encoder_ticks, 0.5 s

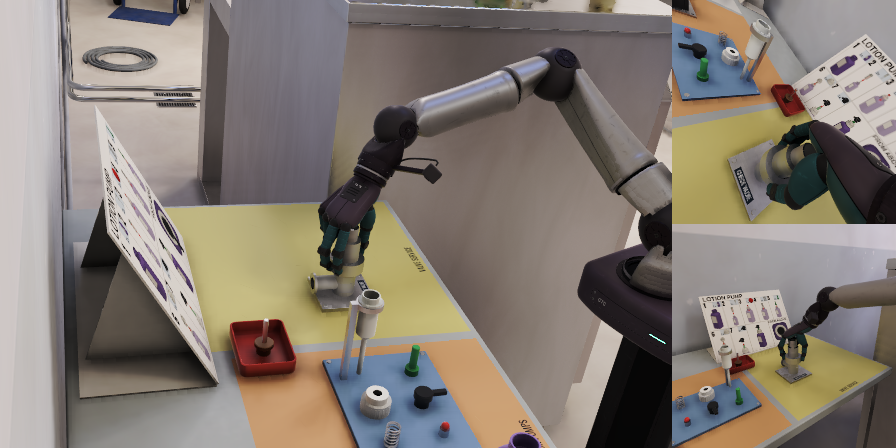R joints 85 60 76 87 -43 45 -27, 535 -289 72, -1 0 -100, 97 26 -1, 51, tips 15 14 124, 25 80 125, 6 79 125, -10 40 58, -21 40 53. Torso joints 620. Base. Camera 1341 668 821, -55 -68 -48, -81 57 11
3013,2736,2909,3039,1559,2563,1738,51,15,14,124,25,80,125,6,79,125,-10,40,58,-21,40,53,620,0,0,2048

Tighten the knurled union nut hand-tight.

2763,2417,2501,3178,1453,2324,2517,36,17,45,117,22,65,123,6,65,122,-10,43,56,-21,41,51,619,0,0,2048
